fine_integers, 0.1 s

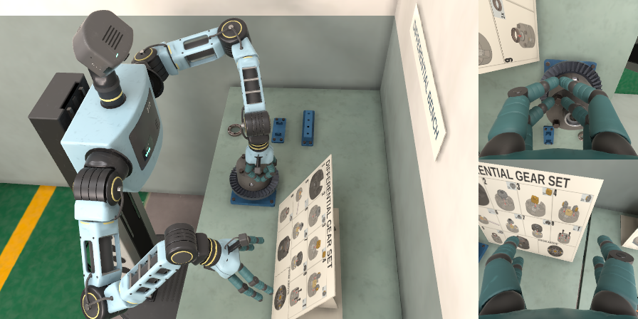R 469 -341 260, 69 19 -70, 27 -96 0, 112, tips 18 -66 131, 19 65 131, -19 65 132, -19 -66 131. L 427 42 138, 0 0 -100, -100 -5 0, 0, tips 19 8 129, 19 -6 128, -19 -13 131, -19 12 131. Base. Camera 576 -836 1223, -16 64 -75, 99 14 -8
46890,-34074,25968,-27806,-3757,-11639,11170,1846,-6551,13123,1857,6549,13098,-1857,6532,13157,-1857,-6578,13122,42678,4184,13764,-22772,21587,-18,0,1870,790,12902,1857,-643,12826,-1857,-1290,13067,-1857,1200,13068,0,0,0

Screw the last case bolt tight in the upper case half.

46909,-34056,25965,-27805,-3759,-11657,11119,1839,-6566,13118,1857,6519,13093,-1857,6520,13150,-1857,-6561,13122,41473,4592,13722,-13897,28145,-19,313,1870,1000,13026,1857,-948,12934,-1857,-927,12924,-1857,690,12957,-7,5,0
